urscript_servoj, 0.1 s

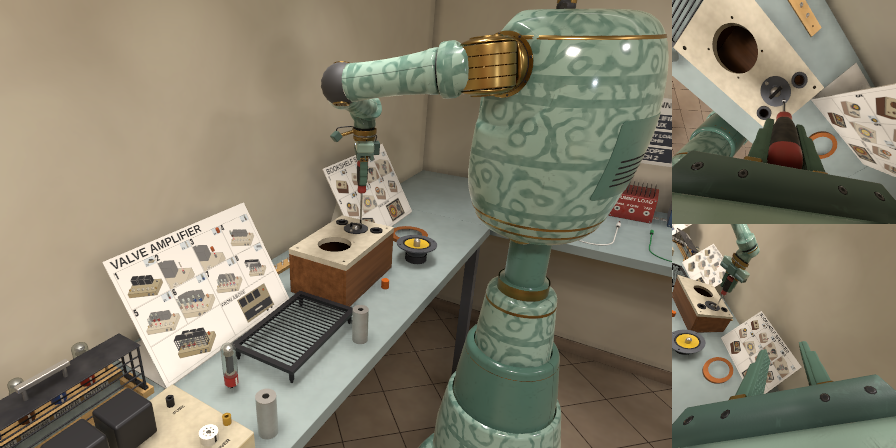R joints -15 52 26 102 -73 72 -145, 409 -390 478, 62 77 -16, 53 -26 81, 42. L joints 82 26 -105 84 107 -84 -42, 476 136 292, 1 0 -100, 80 -60 1, 29. Torso joints 568. Base. Camera -531 1053 735, 71 -58 -40, -63 -78 0
servoj([-0.2582, 0.8998, 0.4616, 1.7761, -1.2809, 1.2630, -2.5328]) # right
rq_move(157) # right
servoj([1.4296, 0.4624, -1.8269, 1.4709, 1.8664, -1.4621, -0.7395]) # left
rq_move(189) # left
set_torso([0.568])
set_base([0.000, 0.000, 0.0000])

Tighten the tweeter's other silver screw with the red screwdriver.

servoj([-0.2567, 0.9013, 0.4617, 1.7755, -1.2805, 1.2631, -2.5312]) # right
servoj([1.4082, 0.4638, -1.7953, 1.4671, 1.8552, -1.4887, -1.2473]) # left
rq_move(254) # left
set_torso([0.567])
